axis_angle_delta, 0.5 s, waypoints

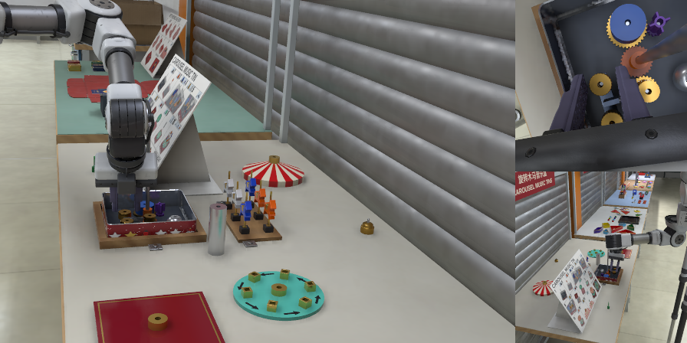R 599 -70 52, 4 45 -89, 100 -8 0, 31. Base. Camera 496 -1214 509, 29 90 -31, 96 -28 7

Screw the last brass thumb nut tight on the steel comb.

position: -0.1 -0.1 -0.9; rotation: 0.00 0.00 1.00 21.8; gripper: 0.0
base: 0.0 0.0 0.0
